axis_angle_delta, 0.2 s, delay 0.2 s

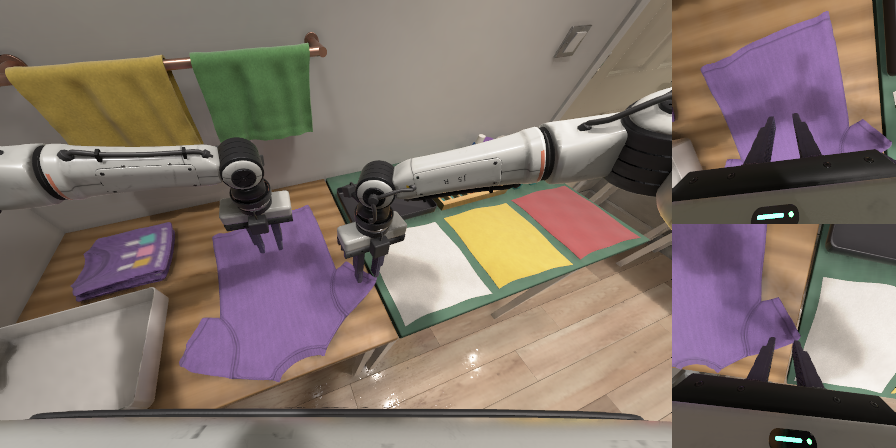R 407 -74 840, -8 -3 -100, 34 -94 0, 32. L 468 162 871, 10 6 -99, 24 -97 -3, 32. Base. Head 0 50. Camera 147 0 1336, 64 0 -77, 0 -100 0

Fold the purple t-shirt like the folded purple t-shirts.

right position: 0.2 0.2 -0.4; rotation: 0.47 -0.76 0.44 1.8
left position: 6.6 -2.0 0.0; rotation: 0.06 -0.89 0.45 10.6; gripper: 2.9
base: 0.0 0.0 0.0
